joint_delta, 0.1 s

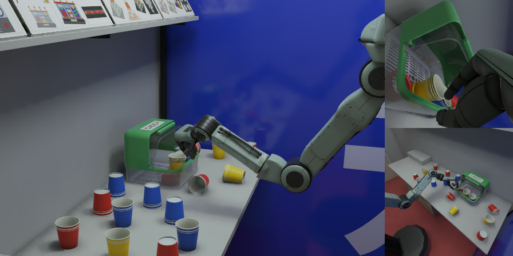R joints -9 28 91 -45 -73 12, 770 -59 146, 15 -56 -82, 92 -23 33, 10, tips 19 36 149, 21 77 150, 8 53 90, -13 48 79. Torso joints 652. Base. Camera -157 1530 742, 48 -84 -26, -87 -50 1

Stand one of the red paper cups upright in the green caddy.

R451430552469525375499t500499500i500500500m500500500r500500500 B500500500
